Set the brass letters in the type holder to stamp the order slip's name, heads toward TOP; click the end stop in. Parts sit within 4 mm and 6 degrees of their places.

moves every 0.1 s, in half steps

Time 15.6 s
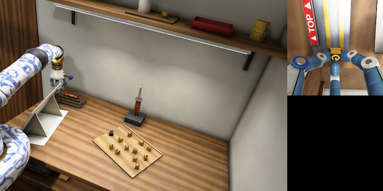C529 R397679545500600500429500430014t500484647i514510647m490505645e403596467

R481500503
hold
hold
R500498500
hold
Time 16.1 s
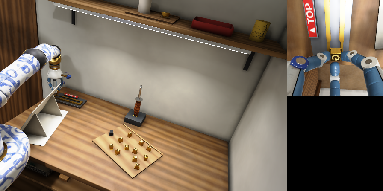C529 R394679546500600500430500428014t500484647i514510647m490505645e401597467

hold
R499510501507496499500
R499520501516492496500
R499524499519492494500
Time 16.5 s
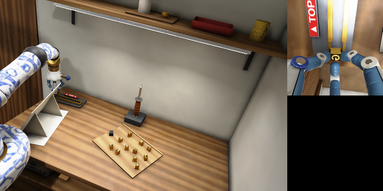C529 R394682546502600507433506426014t500484647i514510647m490505645e403594466

R497522494517496495500
R497516494514500498500
R499510496
R500504494503500500500
